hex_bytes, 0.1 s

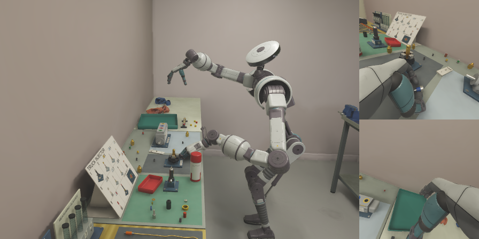R -14 426 2327, 0 100 0, -96 0 29, 119, tips 21 -14 152, 30 130 154, 6 130 155. L 38 830 1768, -53 72 45, 64 -1 77, 14, tips 24 -34 133, 26 -82 135, 8 -54 93. Base. Camera 834, 0 31 95, 100 -2 0

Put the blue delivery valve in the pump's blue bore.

8008008008008008000008008008008008008008008008007EF7FE80B800800800E28800800800800800800800800800800800800
